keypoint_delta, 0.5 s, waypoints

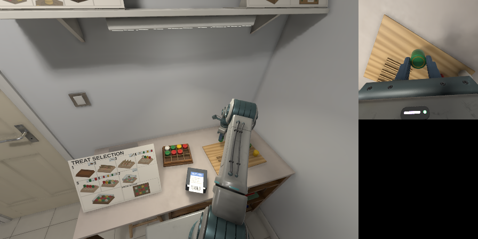R 310 746 690, 1 100 1, 60 -1 80, 34. Base. Head -14 40. Camera 855, 0 64 77, 100 0 0

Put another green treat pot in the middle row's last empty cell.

R312501446519499526479500472 B500500500
